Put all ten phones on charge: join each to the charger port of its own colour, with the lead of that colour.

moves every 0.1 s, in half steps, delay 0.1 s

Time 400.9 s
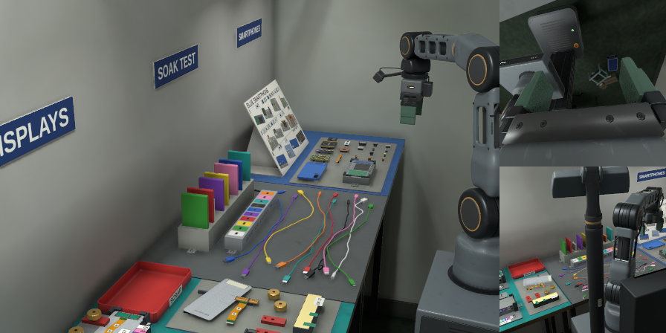C519 R610616679500600501539499592094e633565597

hold
B500500502
B500500507
B500500515
B500500523
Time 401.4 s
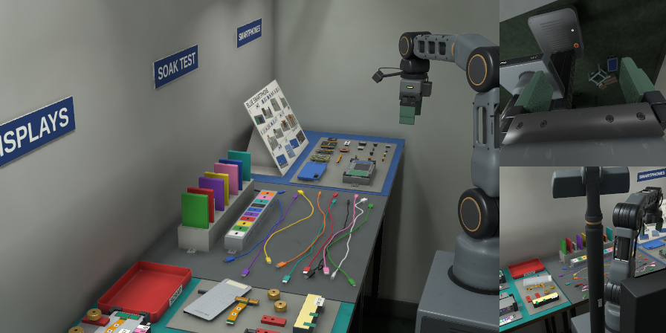C519 R608616678500600501537499593094e632565596

B500500530
B500500536
R498500499 B500500542
B500500548
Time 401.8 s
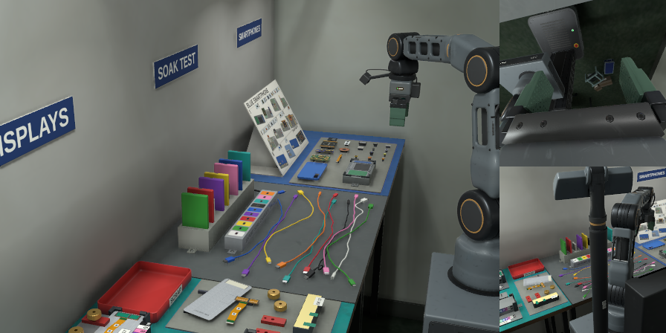C519 R598616673500600501527499596094e630565594

B500500554
B500500559
B500500564
B500500568
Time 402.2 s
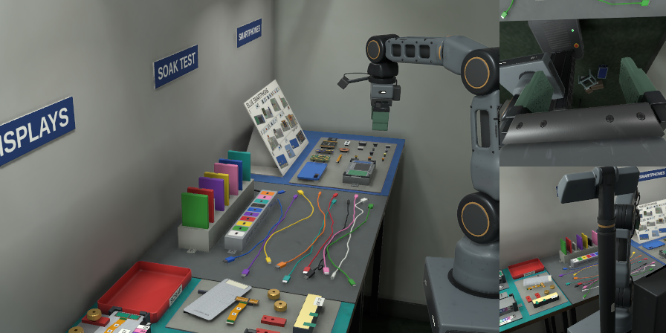C519 R582616662500600501509499600094e628565591

B500500572
B500500576
B500500579
B500500582
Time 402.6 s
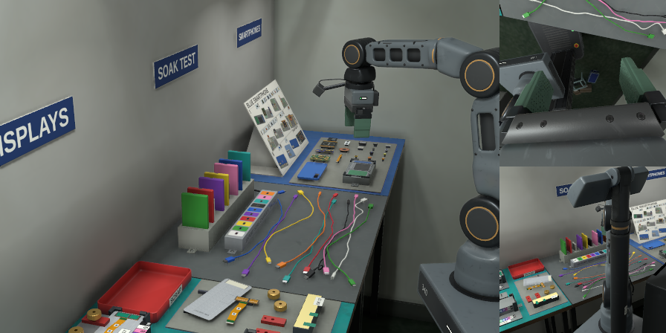C519 R564616645500600501486499599094e626565585

B500500583
B500500584
B500500584
B500500584
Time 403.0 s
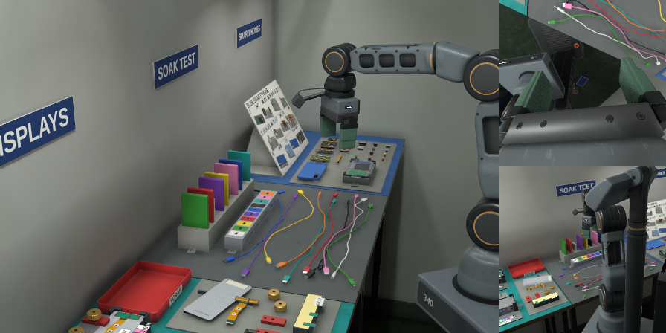C519 R550616621500600501462499592094e625565579

B500500583
B500500582
B500500579
B500500576
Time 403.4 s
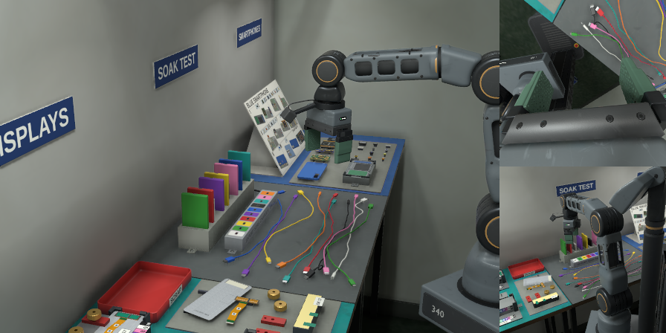C519 R543616595500600501440499580094e625565573

B500500572
B500500569
B500500564
B500500559
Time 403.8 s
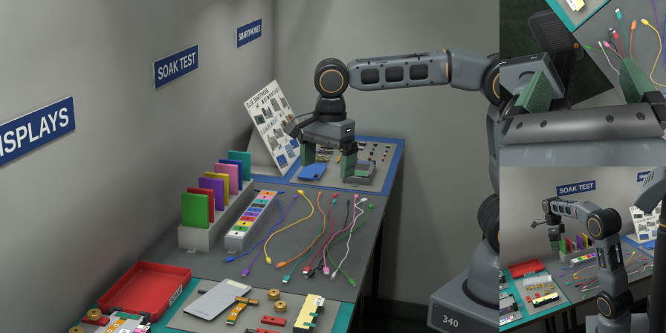C519 R542616572500600501425499566094e627565568

B500500553
B500500547
B500500542
B500500536
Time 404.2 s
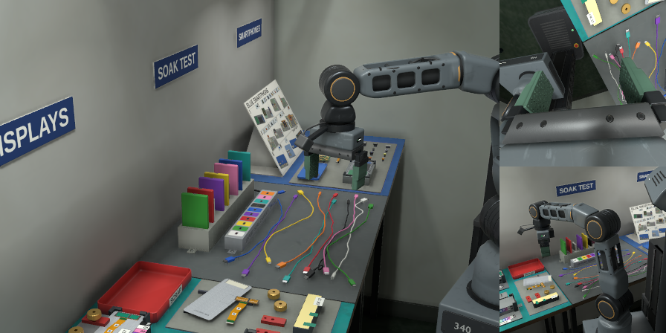C519 R544616556499600501416499554094e629565565

B500500528
B500500521
R499500502 B500500514
B500500507
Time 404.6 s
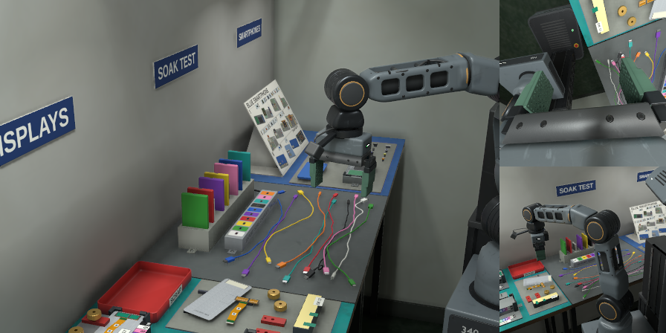C519 R546616549499600501412499548094e630565563

B496500502
B487500500
B474500499
B462500499
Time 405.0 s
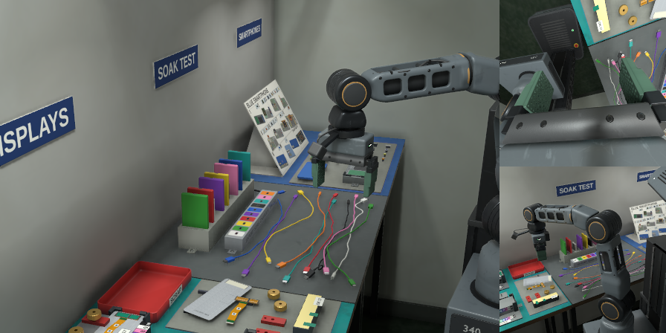C519 R548616553500600501412499548094e633565568

B451500500
B444500501
B439500501
B438500500
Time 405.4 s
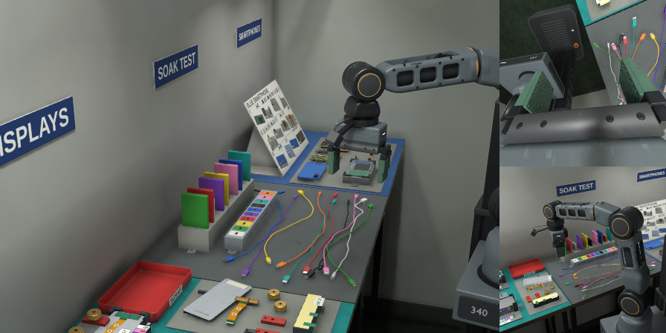C519 R560616575499600501412499548094e644565589

B439500500
B445500501
B451500501
B461500500
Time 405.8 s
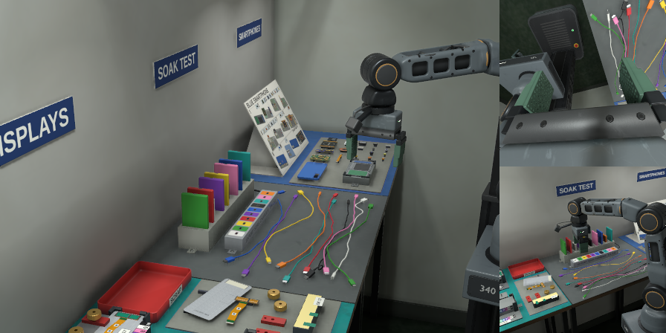C519 R572616596499600500412499547094e656565610

B472500500
B485500500
B495500498
B501500493
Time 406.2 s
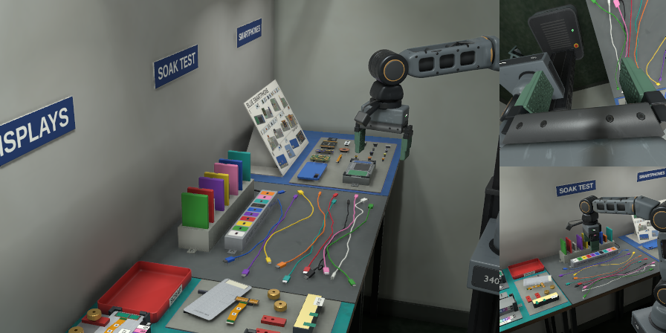C519 R576616603499600500412499547094e660565618

B501500485
B500500476
B500500467
R501500502 B500500460
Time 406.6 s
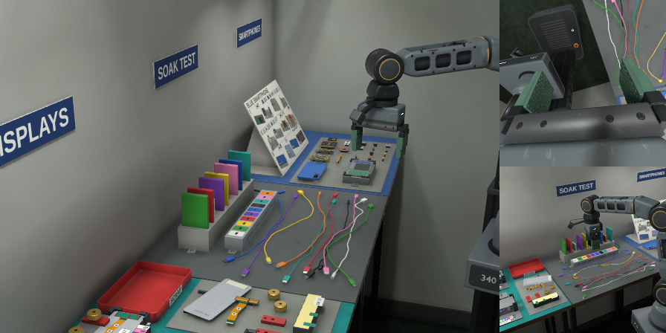C519 R573616611499600501416499554094e658565619

B500500453
B500500448
B500500442
R498500501 B500500436
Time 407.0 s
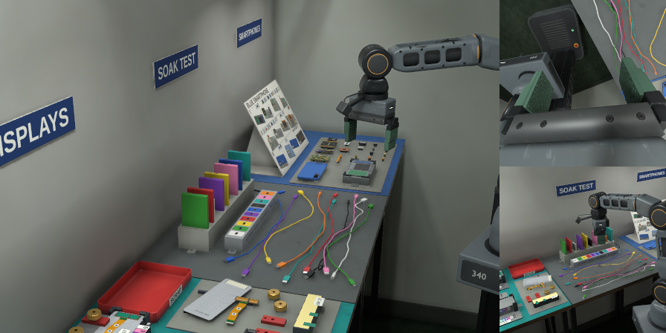C519 R571616627500600501425499566094e657565622

B500500431
B500500427
B500500424
B500500421
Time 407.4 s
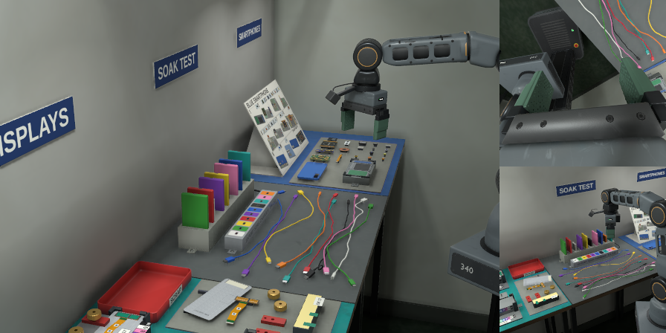C519 R573616651500600501441499581094e655565627

B500500419
B500500417
B500500417
B500500417
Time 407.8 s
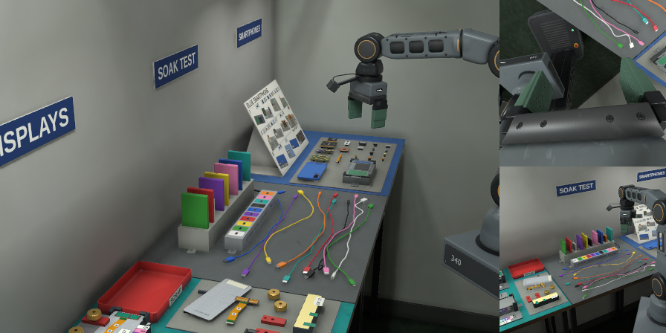C519 R582616680500600501466499594094e654565634

B500500419
B500500420
B500500423
B500500426
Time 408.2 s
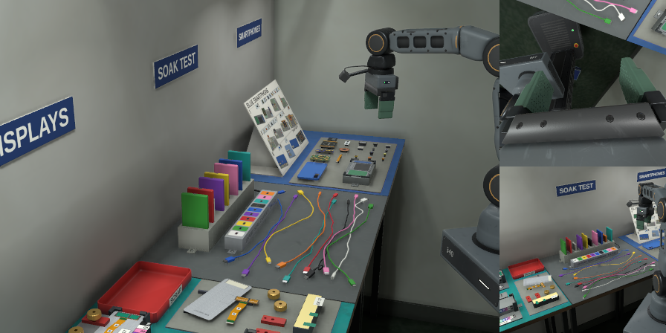C519 R594616699500600501486499599094e655565640

B500500431
B500500436
B500500442
B500500448
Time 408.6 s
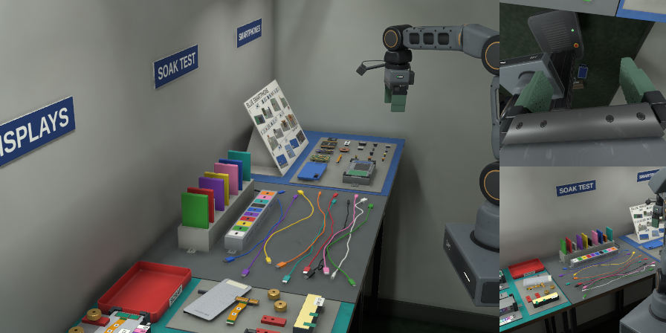C519 R609616715500600501506499600094e657565644

B500500455
B500500462
R499500498 B500500470
B500500477
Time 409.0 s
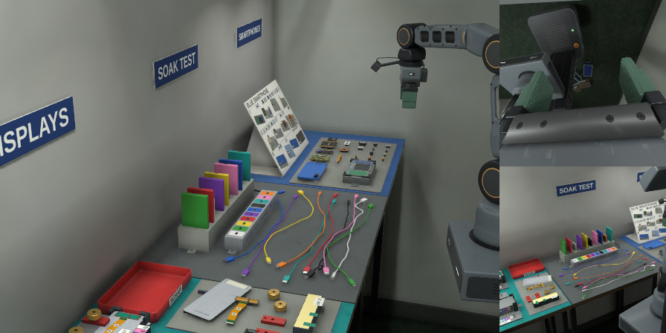C519 R620616723500600501519499598094e659565647

B500500485
R498500501 B500500493
hold
hold
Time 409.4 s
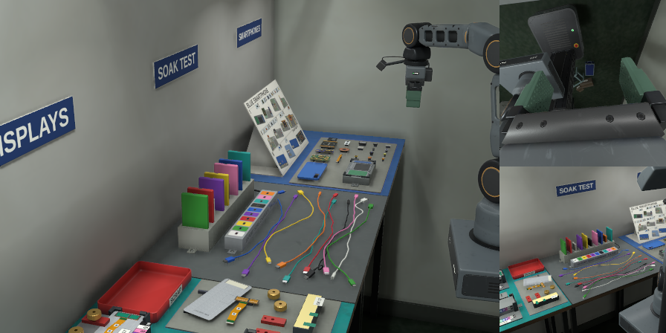C519 R621616724500600501521499598094e659565647

hold
R486488485 B500500500
R468482467498502501500
R447492442491514496500
R430510424482528494500
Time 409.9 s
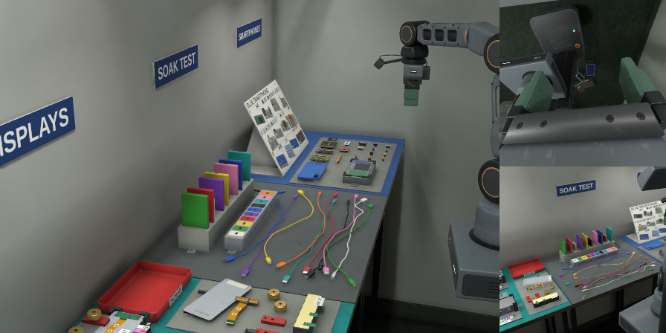C519 R617614719500600499523501597094e659564646

R419526414475538492500
R418534410471544491460
R416538411469546492460
R414540411469546492460
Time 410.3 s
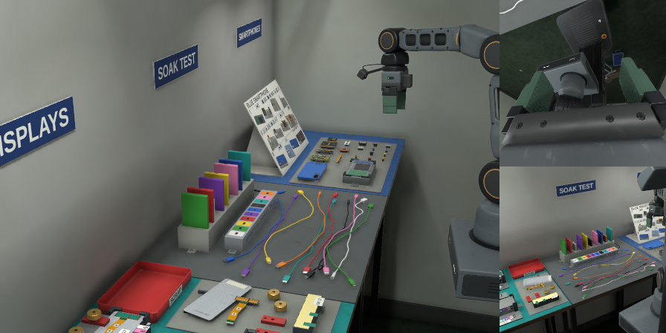C519 R600620700504598480550515585094e654565647

R414544411469546492460
R412546412471546491460
R412546412471548493460
R412548412469548494465
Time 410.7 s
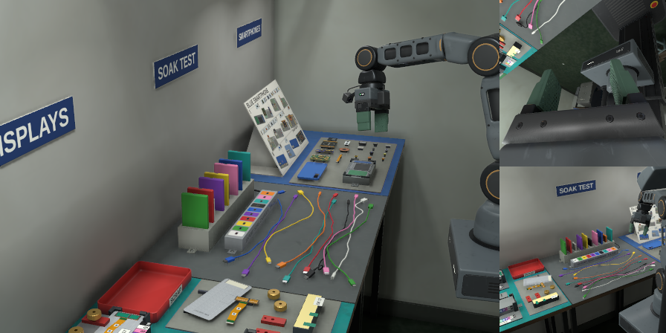C519 R581629680500591459577526558060e646567650

R413550416469546494500
R412552418469546492500
R412554418469546492500
R412556418469548494500
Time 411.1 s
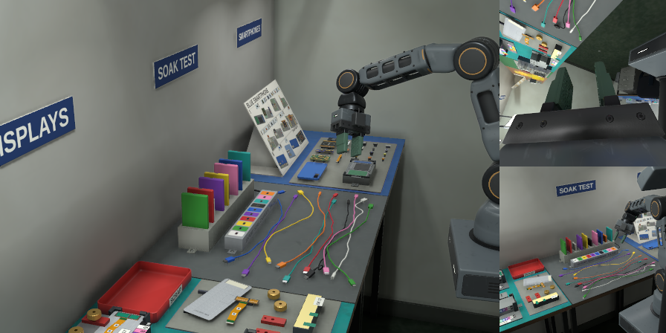C519 R563640661488581442593529522030e637570651

R412556420469548494500
R415558421469548492500
R416560425469550492500
R416560427469550492500
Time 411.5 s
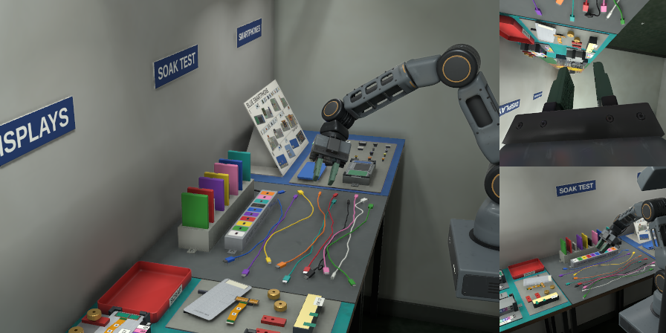C519 R544653643471568432596523482030e625576650

R417562431469550492500
R420566434469552492500
R431566442471550493500
R441564451473544493500
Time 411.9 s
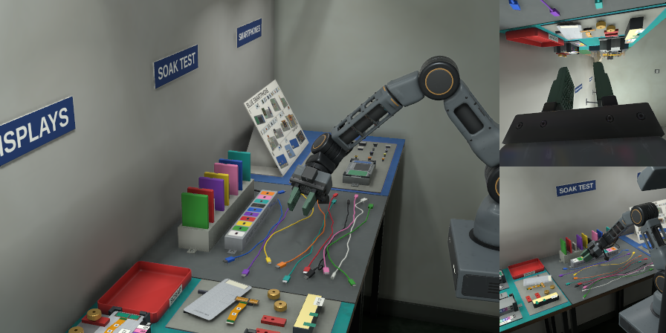C519 R527666628450555433583508444030e613584646

R460556467482526496500
R477544483494510500500
R490524494
hold
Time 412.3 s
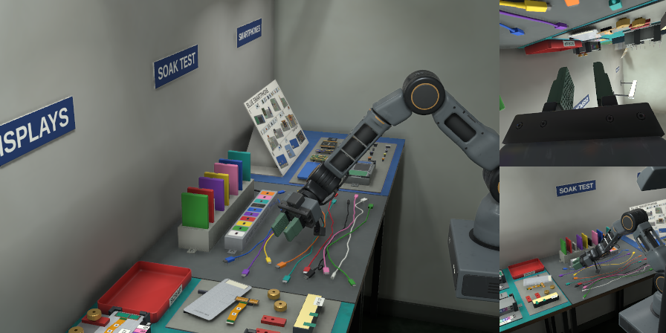C519 R520677621441550437573499432030e607590644

hold
hold
R501514502
R503530503500502500500
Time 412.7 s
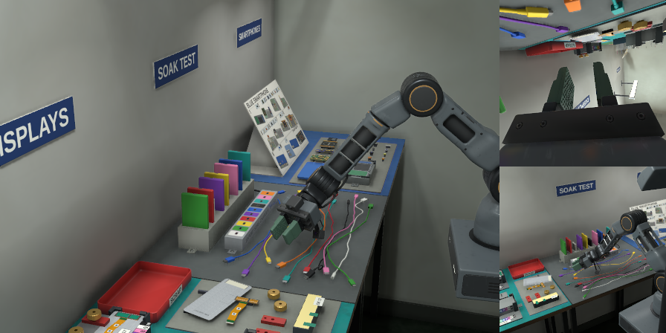C519 R520679621441550437573500431030e606590644

R505546505
R507556504
R505548503
R501532502
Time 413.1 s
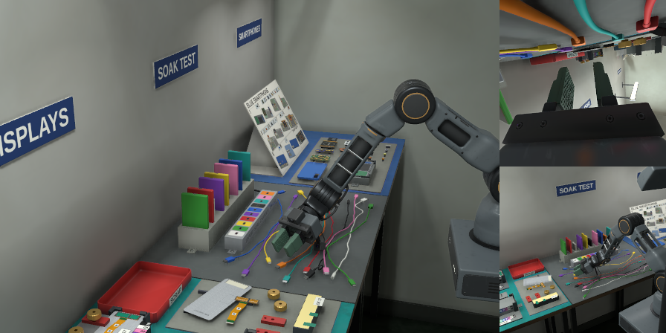C519 R521689622440550437572500431030e602596646

R501514502
hold
hold
hold
R499500498500502500492
